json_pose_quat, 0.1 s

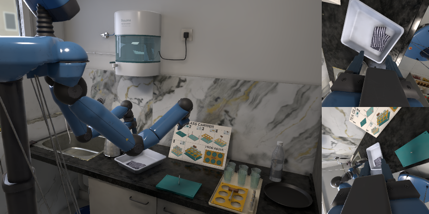R 673 -6 387, 27 69 -67, 17 -72 -67, 34. L 530 330 223, 17 4 -98, -80 -58 -17, 65. Base. Camera -56 -1134 810, 47 85 -23, 88 -48 2
{"right": {"position": [0.673, -0.006, 0.387], "rotation": [0.370, -0.914, -0.028, -0.162], "gripper": 0.034}, "left": {"position": [0.530, 0.330, 0.223], "rotation": [0.060, -0.886, 0.455, -0.068], "gripper": 0.065}, "base": [0.000, 0.000, 0.000]}

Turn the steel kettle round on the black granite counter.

{"base": [-0.004, 0.051, 0.002]}
